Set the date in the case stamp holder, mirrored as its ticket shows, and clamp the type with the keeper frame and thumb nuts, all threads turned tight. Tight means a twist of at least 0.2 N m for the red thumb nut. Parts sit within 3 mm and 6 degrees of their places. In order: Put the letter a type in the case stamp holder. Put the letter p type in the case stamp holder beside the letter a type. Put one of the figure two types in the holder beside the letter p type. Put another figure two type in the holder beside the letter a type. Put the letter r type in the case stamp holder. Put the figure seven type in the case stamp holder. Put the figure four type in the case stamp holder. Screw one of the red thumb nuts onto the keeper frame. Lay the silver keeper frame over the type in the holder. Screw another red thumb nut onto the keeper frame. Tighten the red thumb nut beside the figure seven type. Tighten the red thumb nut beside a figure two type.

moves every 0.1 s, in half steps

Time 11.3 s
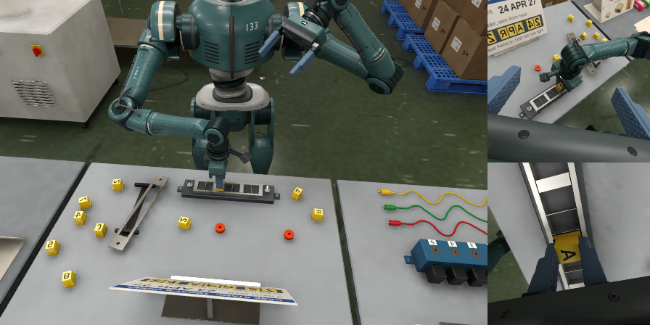C545 R485693421500600500491500400025e415644448 L523599441434558452438495578110e610622469

R500516500500500500513
R500510500
hold
hold
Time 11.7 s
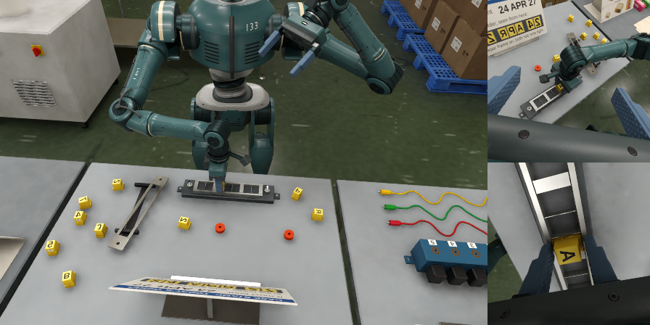C545 R485695421500600500491500400038e415645448 L523599441434558452438495578110e610622469

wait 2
R500486500
R500468500
R506450500499502498500
R521444498499504496504
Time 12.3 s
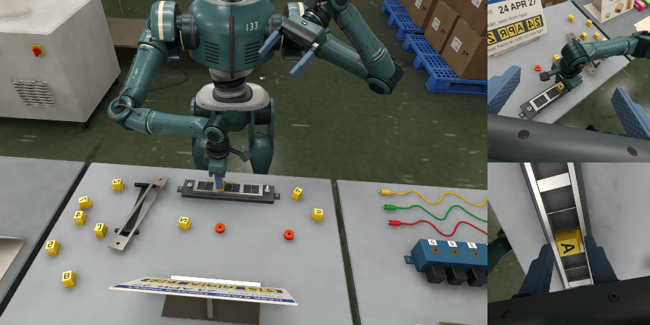C545 R486690421500600500491500400038e415643447 L523599441434558452438495578110e610622469

R559458496497512488500
R596480492497522482500e561510491
R617494492497528477500e576520496
R622498492495528476500e575520500
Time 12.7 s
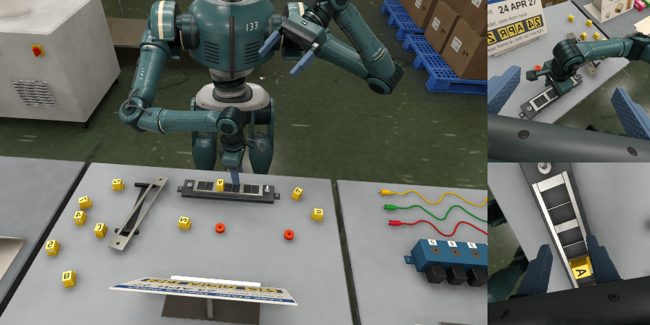C545 R503684420511599497477500403042e426644445 L523599441434558452438495578110e610622469

R621500490492528475500
R621502490490528474500
R621502490489528477500
R619504491489526477500
